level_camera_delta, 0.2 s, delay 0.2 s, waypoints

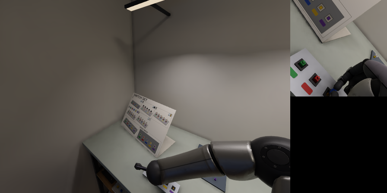R 78 538 328, -5 100 4, 60 0 80, 0, tips 15 28 90, 16 44 92, 5 37 61, -8 34 54. Base. Camera 562, 0 36 93, 100 0 0

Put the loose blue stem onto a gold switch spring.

R498503499500499500501t500500500i500498500m500500500r500500501 B500500500
